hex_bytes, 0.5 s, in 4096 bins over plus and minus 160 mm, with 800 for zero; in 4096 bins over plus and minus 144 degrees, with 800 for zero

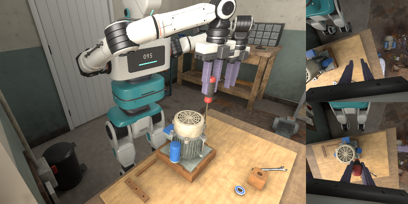R 198 267 562, 0 100 0, 90 0 44, 29. L 352 327 738, 0 100 0, 83 0 56, 30. Base. Camera 597, -1 49 87, 100 2 0

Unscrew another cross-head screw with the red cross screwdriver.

7F67F17FE7FE803576FF4800800800800800800C49800800800
